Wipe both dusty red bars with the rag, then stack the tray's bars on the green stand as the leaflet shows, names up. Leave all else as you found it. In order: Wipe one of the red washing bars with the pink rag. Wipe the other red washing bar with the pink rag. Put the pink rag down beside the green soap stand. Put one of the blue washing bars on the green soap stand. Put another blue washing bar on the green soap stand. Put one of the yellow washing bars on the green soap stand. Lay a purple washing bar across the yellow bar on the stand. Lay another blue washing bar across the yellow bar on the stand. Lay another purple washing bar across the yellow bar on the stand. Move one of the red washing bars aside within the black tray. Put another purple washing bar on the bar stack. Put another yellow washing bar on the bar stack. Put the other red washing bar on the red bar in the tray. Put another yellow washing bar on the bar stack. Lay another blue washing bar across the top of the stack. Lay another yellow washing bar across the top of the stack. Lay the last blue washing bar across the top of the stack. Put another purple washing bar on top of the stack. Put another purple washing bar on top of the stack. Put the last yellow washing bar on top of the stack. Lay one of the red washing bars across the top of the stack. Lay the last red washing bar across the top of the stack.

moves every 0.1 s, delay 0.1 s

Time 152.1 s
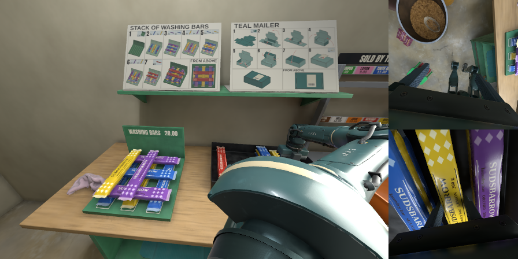C526 R617615379500600500599500486046e600535309 L387537238500600501557499582110e405496167 E445526

R498462500e501486492
R491460499e501483490
R480465497e501482489
R463476495e501483488
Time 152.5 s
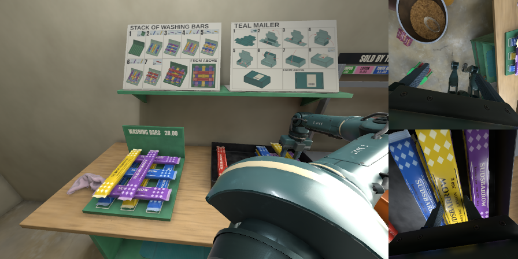C526 R614600378500600500599500486046e601529306 L387537238500600501557499582110e405496167 E445526

R451486493e501487489
R444493492e500489492
R443497492500499501500
R443499492
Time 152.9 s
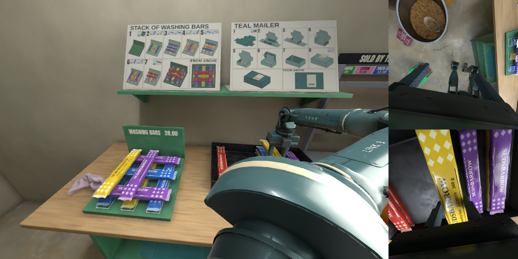C526 R592596375501600500599499486046e601524302 L387537238500600501557499582110e405496167 E445526

R443499491
R443498491
R443498491500499501500
R443499492e494502516
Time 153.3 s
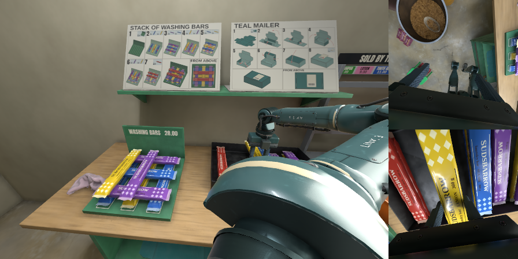C526 R569596372501600500599499487046e599521305 L387537238500600501557499582110e405496167 E445526

R443499492e493506520
R443498492
R443498491500499501500
R443499491
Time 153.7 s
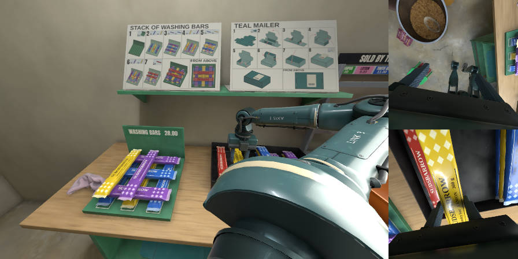C526 R546595369500600500599500488046e595523315 L387537238500600501557499582110e405496167 E445526

R444499491499499501500
R444498491
R444498492
R444499492
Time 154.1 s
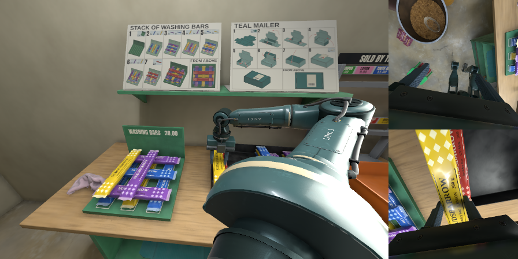C526 R522595365500600500599500489046e587528329 L387537238500600501557499582110e405496167 E445526

R444499492500499500500
R443498493
R443498494
R444499496
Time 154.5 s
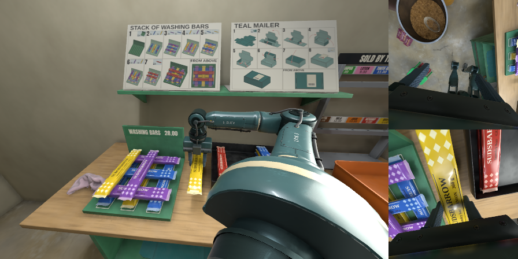C526 R499595362501600500599499489046e572542344 L387537238500600501557499582110e405496167 E445526

R443499498500499501500e448532526
R445498502
R448499506
R456504507
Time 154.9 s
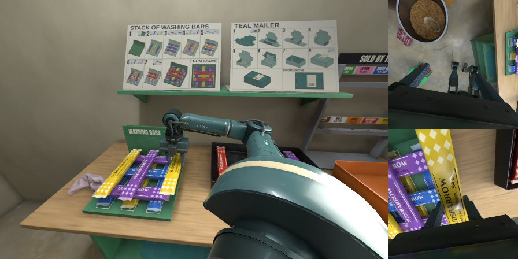C526 R476595363500600499599500490046e550554353 L387537238500600501557499582110e405496167 E445526

R466507508
R480510505
R492512503
R499510500
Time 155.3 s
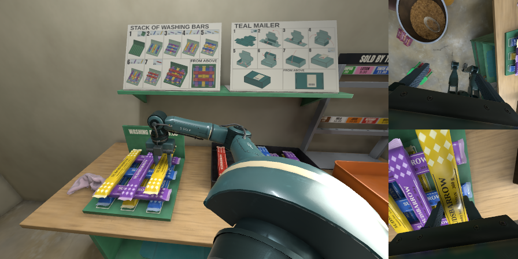C526 R466599365500600499600500490046e540558354 L387537238500600501557499582110e405496167 E445526

R501505500
hold
R500499500
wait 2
R500504498
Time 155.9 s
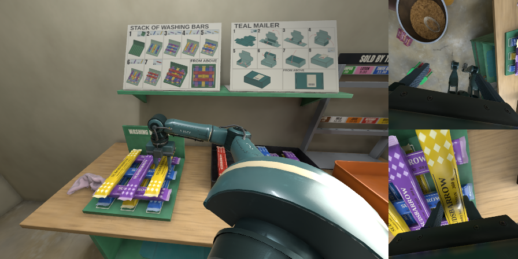C526 R466601365500600499600500490046e540559354 L387537238501600501557499582110e405496167 E445526

R500510496
R500515497
R500514499
R500510500
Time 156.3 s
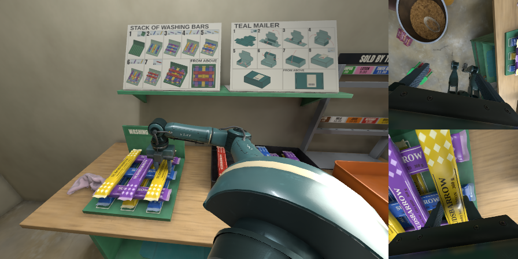C526 R466606364500600499600500490046e541560354 L387537238501600501557499582110e405496167 E445526

R500507500501500500512
hold
hold
hold
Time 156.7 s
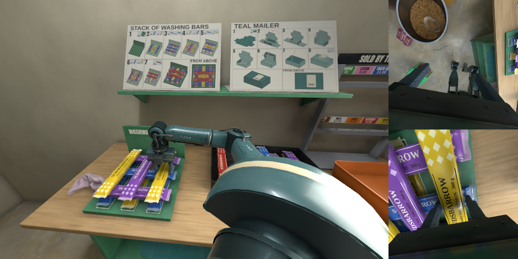C526 R466608365500600500600500490058e541561354 L387537238501600501557499582110e405496167 E445526

R501499500
R501493500
R501486500
R505477500
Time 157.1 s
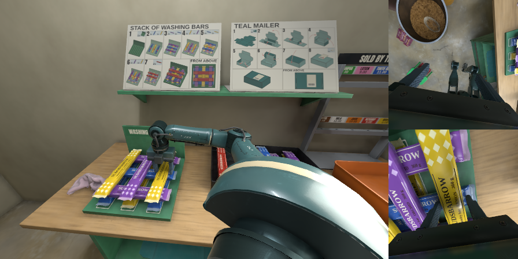C526 R467605364500600500600500490058e541560354 L387537238501600501557499582110e405496167 E445526

R514472501
R530474502
R545481502
R554489504
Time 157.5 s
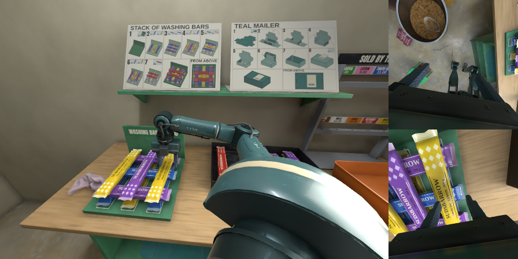C526 R478595365500600501599500490058e551554352 L387537238501600501557499582110e405496167 E445526

R557495506
R557498508
R557499509
R557500510500501500500
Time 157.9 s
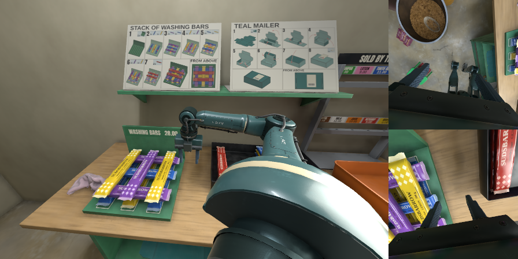C526 R501594368500600500600501490058e573541343 L387537238501600501557499582110e405496167 E445526

R558501511e537469467
R558501511
R558501512
R557501512500501499500
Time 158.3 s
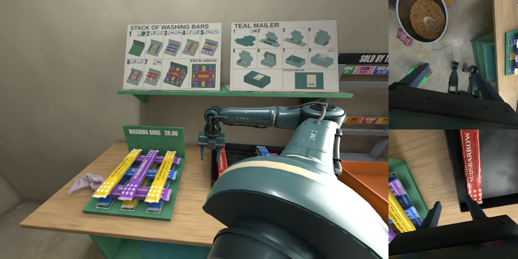C526 R525594373499600500599501489058e587529329 L387537238501600501557499582110e405496167 E445526

R557502511
R557501510
R558500509e514492475
R558500509500501499500e512496478
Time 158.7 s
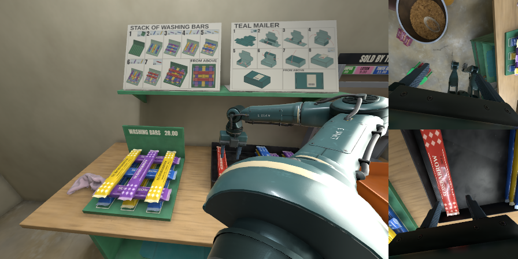C526 R549595377499600500599501488058e593523318 L387537238501600501557499582110e405496167 E445526

R558500509e510497481
R558500508e508498483
R558499507e507500486
R557499506e506502489
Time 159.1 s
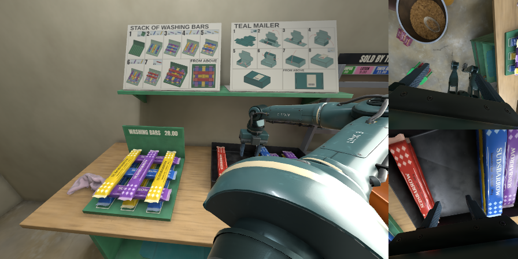C526 R573595380499600500599501488058e597522310 L387537238501600501557499582110e405496167 E445526

R555498506500501499500e504502493
R547499505e503504496
R539500504
R528501503
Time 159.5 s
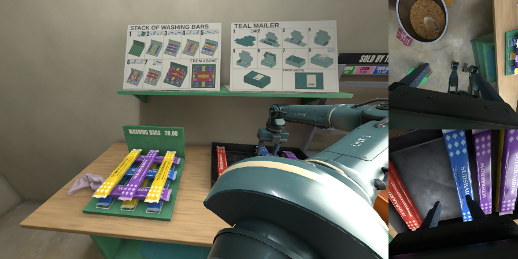C526 R593595382499600500599501487058e599524308 L387537238501600501557499582110e405496167 E445526

R519503502
R509503501
R503503500
R500503500
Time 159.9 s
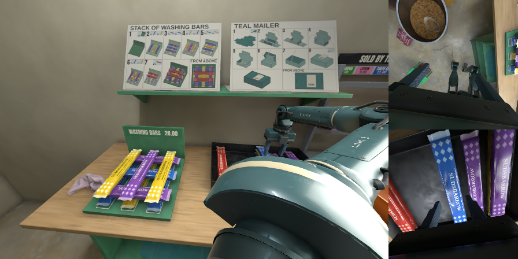C526 R598596382499600500599501487058e599525308 L387537238501600501557499582110e405496167 E445526

R499503500
hold
hold
hold
R501506500
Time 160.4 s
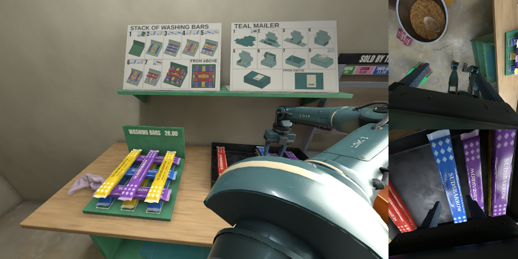C526 R598597382500600500599500487058e599525308 L387537238501600501557499582110e405496167 E445526

R501514500
R501524500
R501530500
R501528500
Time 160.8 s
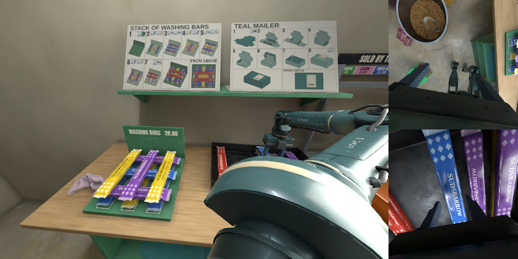C526 R598605382500600500599500487058e599527310 L387537238501600501557499582110e405496167 E445526

R500521500
R500511500
R500504500
hold
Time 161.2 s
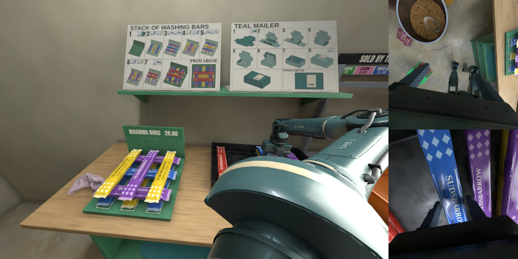C526 R599611382500600500599500487058e598529312 L387537238501600501557499582110e405496167 E445526

hold
R500500500500500499460
R500500500500500499460
R500500500500500500460
R500500500500500500460
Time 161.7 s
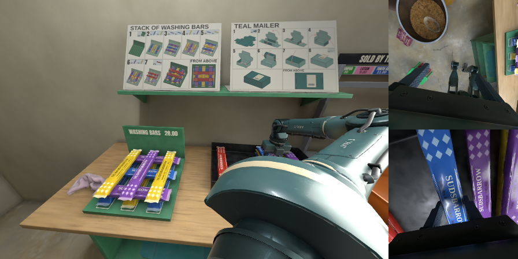C526 R598611382500600500599500487047e598529312 L387537238501600501557499582110e405496167 E445526

R500500500500500500490
R500500500500500500490
R500496500500500500490
R500490500e502501496
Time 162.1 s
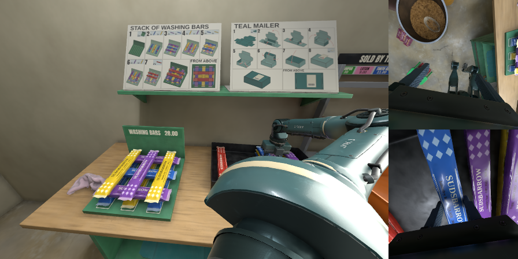C526 R598611382501600500599499487046e598529312 L387537238500600501557499582110e405496167 E445526

R497480499
R491470498
R479467496500497500500
R463473493500494500500
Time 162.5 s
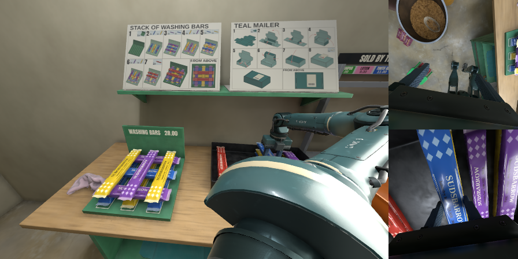C526 R594601381501600500599499488046e599525309 L387537238500600501557499582110e405496167 E445526

R450482491500489501500
R443490490500485501500
R442495489499482501500e497499506
R442497488499481500500e497503509
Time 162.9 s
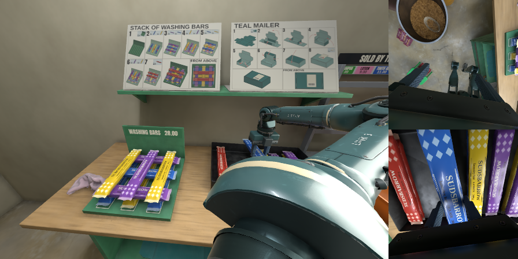C526 R573596377500600500600500508046e598522309 L387537238500600501557499582110e405496167 E445526

R443496489500481500500
R442496489500481501500
R442496488499481501500
R442497488500481500500
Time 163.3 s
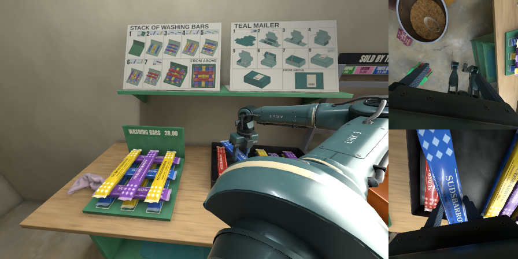C526 R549594373500600500594500535046e595523315 L387537238500600501557499582110e405496167 E445526

R442496489500481500500
R443496489500481500500e483517531
R443497489500481501500e479521533
R442497489500481501500
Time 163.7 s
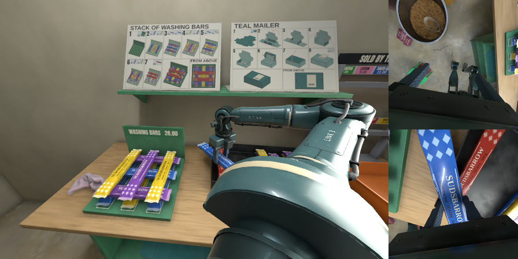C526 R525593368501600500581499559046e588530328 L387537238500600501557499582110e405496167 E445526

R442498489499480500500
R442498489500480500500
R443498489500481501500
R443498490500482501500
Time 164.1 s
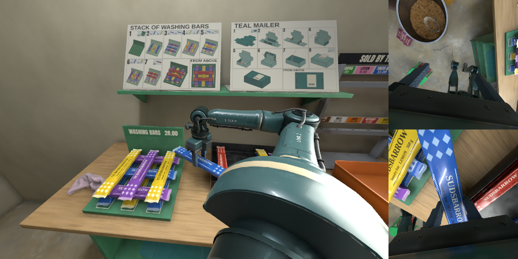C526 R501593364501600500561500579046e573541343 L387537238500600501557499582110e405496167 E445526

R443499493500481500500
R442500499500481500500
R443499508500481501500e442522518
R445499517501481501500e443514513
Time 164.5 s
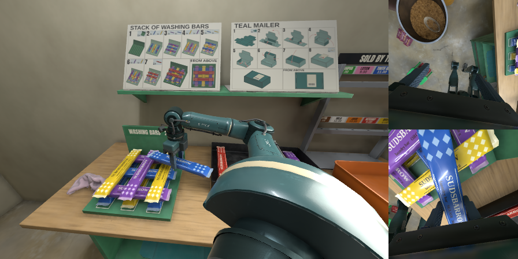C526 R478593364501600499537500593046e550553353 L387537238500600501557499582110e405496167 E445526

R448499526501481501500
R452500533501483500500
R457499539501486500500
R461499542501491500500
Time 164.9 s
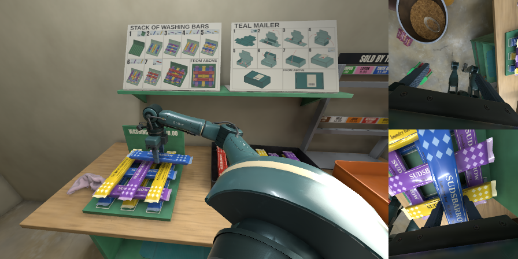C526 R457593376501600499513501599046e527556355 L387537238500600501557499582110e405496167 E445526

R466500540501495501500
R471501534
R479503526
R488505516
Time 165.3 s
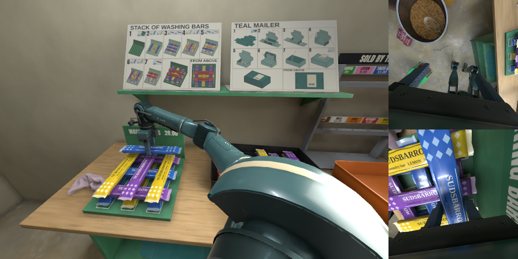C526 R445594389501600499508501600046e509553353 L387537238500600501557499582110e405496167 E445526

R496507509
R499505504
hold
R500500500501500500500
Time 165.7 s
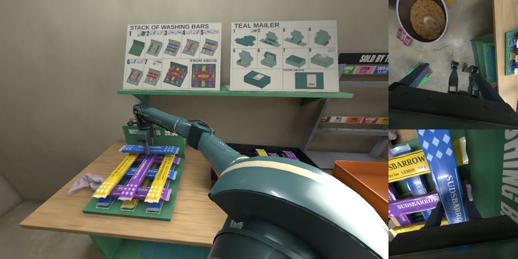C526 R443596391500600499509501600046e506553352 L387537238501600501557499582110e405496167 E445526

hold
hold
hold
R501502501
R502506502500501500500
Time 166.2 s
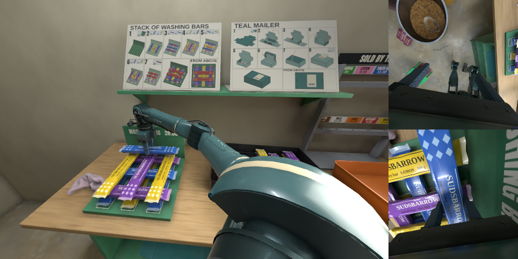C526 R443596391500600500509500600046e507554352 L387537238501600501557499582110e405496167 E445526

R502510502
R502511501
R501509500
R500506500500500500512
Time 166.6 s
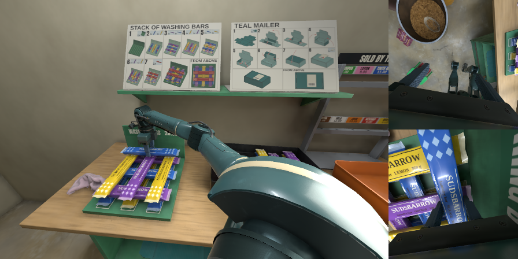C526 R444601392501600500509500600046e507556352 L387537238501600501557499582110e405496167 E445526

hold
hold
hold
R500499500
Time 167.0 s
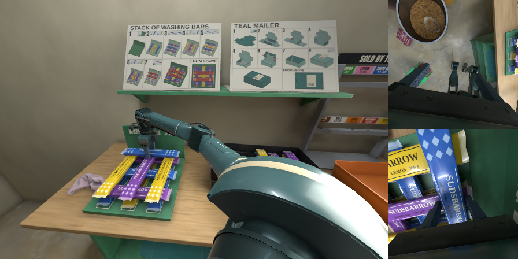C526 R444602392500600500509500600058e507556352 L387537238501600501557499582110e405496167 E445526

R500494500
R501487499
R505478496
R510473491
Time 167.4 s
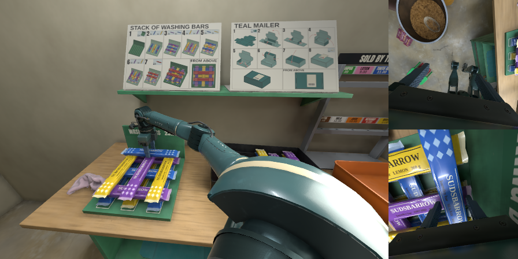C526 R444598392500600500509500600058e508554353 L387537238501600501557499582110e405496167 E445526

R522476481
R533484472499501500500
R543493468499505500500
R547498468499509500500
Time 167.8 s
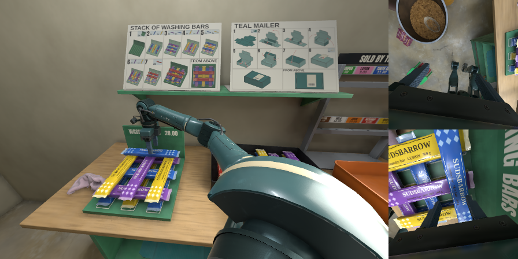C526 R454590383500600500510500599058e525554355 L387537238501600501557499582110e405496167 E445526

R550500473499513500500
R553500480498517500500
R555500490498519500500
R556501498499520500500
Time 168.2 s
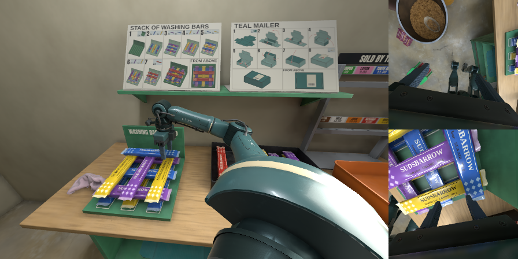C526 R475589374500600500530500595058e549552353 L387537238501600501557499582110e405496167 E445526

R556502502499520500500
R557502503499520500500
R556501504500520500500
R556502505500520499500
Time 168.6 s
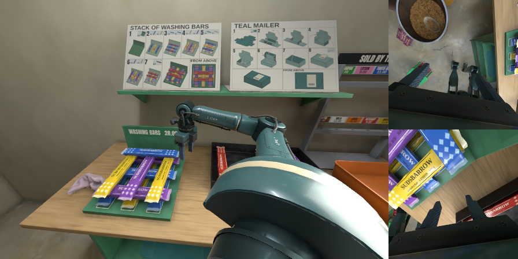C526 R499590375500600500556500583058e571543345 L387537238501600501557499582110e405496167 E445526

R556502505499519499500
R557503504499519500500
R557502504500520500500e530475467
R556502504500520500500e526481468
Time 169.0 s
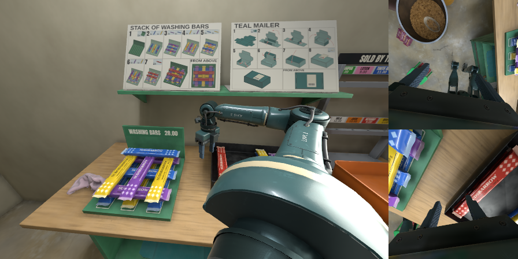C526 R522591376500600500577500564058e585531331 L387537238501600501557499582110e405496167 E445526

R555502505500520500500
R556503505500519500500
R556503505500519499500
R556503504500520499500
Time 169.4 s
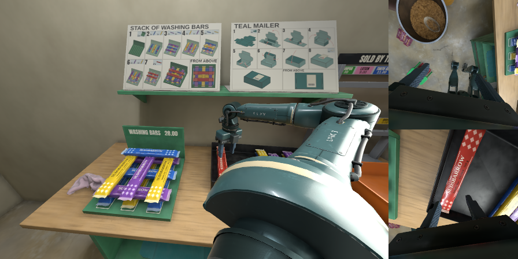C526 R545592378499600500592501540058e593525319 L387537238501600501557499582110e405496167 E445526

R556503504500520499500e511494478
R556502505500519500500
R556502505500519500500
R556503504500519499500
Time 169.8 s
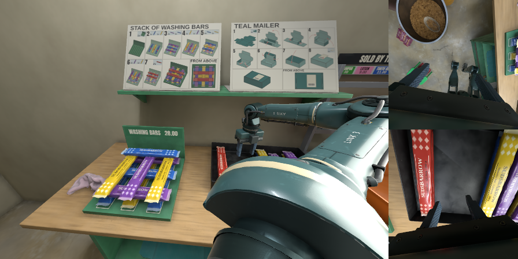C526 R568593380499600499599501513058e597522311 L387537238501600501557499582110e405496167 E445526

R555504504501517499500
R552504504500514499500e504504493
R545506504500510500500
R535509503500505500500
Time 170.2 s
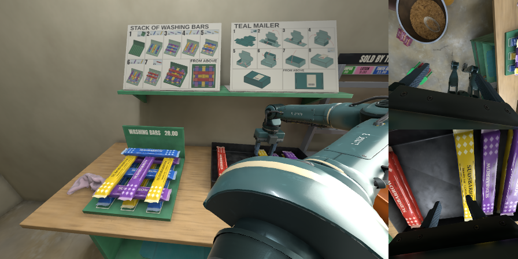C526 R590595381500600500599500490058e598524308 L387537238501600501557499582110e405496167 E445526

R522512501500502499500
R510512500
R503509501
R500506501
